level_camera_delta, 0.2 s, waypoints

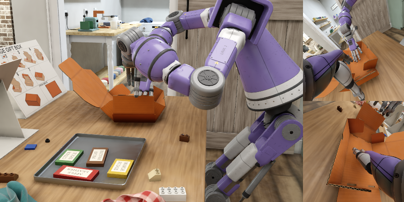R -15 453 1484, 6 98 21, -35 22 -91, 28, tips 56 104 74, 27 143 97, -2 151 105, -17 145 98. L -52 313 1208, 0 100 8, 4 8 -100, 96, tips 15 12 123, 21 -105 124, 4 -106 126, -13 -107 122. Base. Camera 1248, 0 29 96, 100 -1 0

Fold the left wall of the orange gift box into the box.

R505514508510499493487t501500500i500499501m509490510r500499501 L499500500500501500500t501500500i500501500m500500500r500500500 B500500500
